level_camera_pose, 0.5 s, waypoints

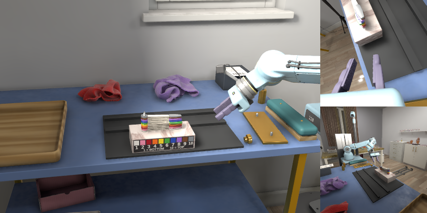R 178 440 965, -72 69 1, 4 2 100, 38. Camera 547, 0 41 91, 100 -1 0
R544610491428569501504502600038

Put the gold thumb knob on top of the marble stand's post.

R575621494430570489484500599038
